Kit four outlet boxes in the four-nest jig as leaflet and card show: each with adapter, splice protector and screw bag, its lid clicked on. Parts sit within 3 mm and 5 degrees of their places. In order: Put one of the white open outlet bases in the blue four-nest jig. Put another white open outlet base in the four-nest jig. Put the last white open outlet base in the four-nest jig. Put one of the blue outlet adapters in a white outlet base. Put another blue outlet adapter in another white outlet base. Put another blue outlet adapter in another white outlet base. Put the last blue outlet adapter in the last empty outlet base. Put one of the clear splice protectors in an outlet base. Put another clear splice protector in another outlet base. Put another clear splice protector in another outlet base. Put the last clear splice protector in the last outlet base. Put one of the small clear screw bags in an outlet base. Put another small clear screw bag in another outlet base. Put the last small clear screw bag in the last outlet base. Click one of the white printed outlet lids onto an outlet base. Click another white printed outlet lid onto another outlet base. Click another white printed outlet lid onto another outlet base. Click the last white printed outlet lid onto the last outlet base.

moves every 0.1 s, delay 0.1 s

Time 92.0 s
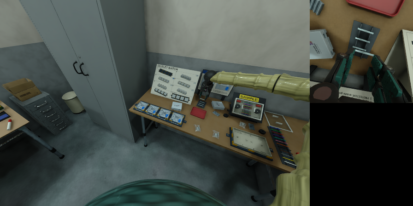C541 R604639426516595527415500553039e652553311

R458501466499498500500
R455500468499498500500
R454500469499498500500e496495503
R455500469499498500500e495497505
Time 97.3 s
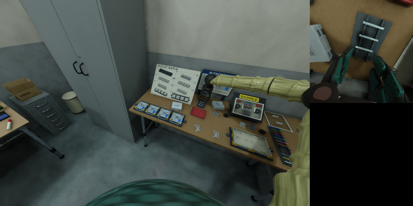C541 R613648434516595526416500554049e650557315

R501508500501501499500
R500509499
R499506499
hold
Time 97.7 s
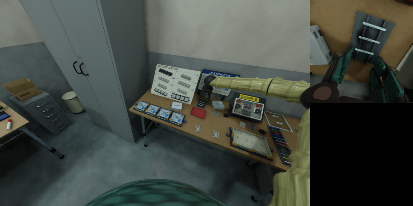C541 R613651434517595526416500555049e650558315

hold
hold
R500500499500500500486
hold
hold
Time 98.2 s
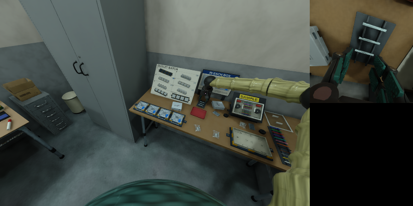C541 R613652434517595526416500555039e650558315

R499499500500500500493
hold
hold
hold
R499488499
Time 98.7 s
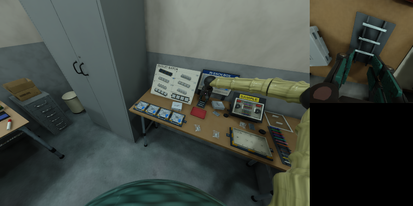C541 R613651434517595526416500555039e650558315

R496477497
R487470487
R476472475500499500500e509489486
R468482468500498500500e509492487
